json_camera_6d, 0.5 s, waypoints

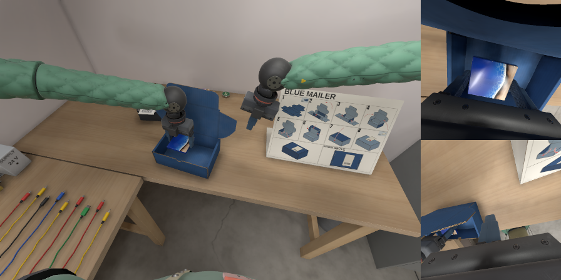R 144 -51 664, -16 62 77, 92 37 -10, 0. L -122 6 755, 0 66 75, 94 26 -23, 85. Base. Head 2 48. Camera 658, 0 -66 -75
{"right": {"position": [0.144, -0.051, 0.664], "rotation": [0.346, -0.696, 0.629, 0.924, 0.369, -0.100], "gripper": 0.000}, "left": {"position": [-0.122, 0.006, 0.755], "rotation": [0.346, -0.702, 0.622, 0.938, 0.260, -0.229], "gripper": 0.085}, "base": [0.000, 0.000, 0.000], "head": [0.034, 0.837]}

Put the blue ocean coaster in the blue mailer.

{"right": {"position": [0.144, -0.052, 0.664], "rotation": [0.346, -0.696, 0.629, 0.924, 0.369, -0.101], "gripper": 0.000}, "left": {"position": [-0.122, 0.050, 0.806], "rotation": [0.346, -0.704, 0.620, 0.938, 0.260, -0.229], "gripper": 0.075}, "base": [0.000, 0.000, 0.000], "head": [0.036, 0.836]}
